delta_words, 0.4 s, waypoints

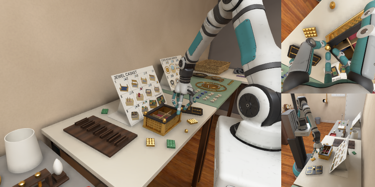R 254 417 928, 0 100 0, -79 0 62, 27, tips 0 -22 147, 110 -36 132, 13 18 147, -12 17 146, -110 -36 132. Base. Camera 518, 2 35 94, 100 -5 0

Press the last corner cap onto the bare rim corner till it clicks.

R up 7 open 1t500500500i502499497m500500500r500500500l497499498 B500500500
